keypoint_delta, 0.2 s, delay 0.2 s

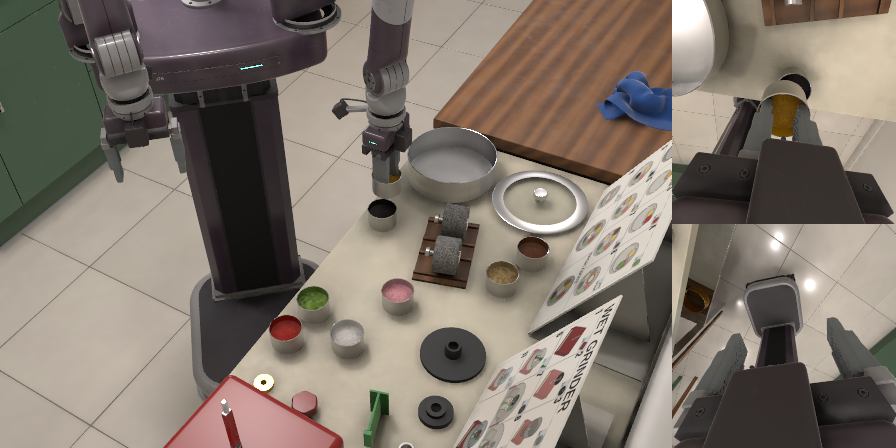R -358 814 1001, 0 100 0, -99 0 -17, 94. L 44 952 1121, -1 100 -1, -53 -1 -85, 27. Camera 1070, -4 69 72, 100 5 0

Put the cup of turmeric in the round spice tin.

R500500501500499499500499499 L550501586500500497505499505
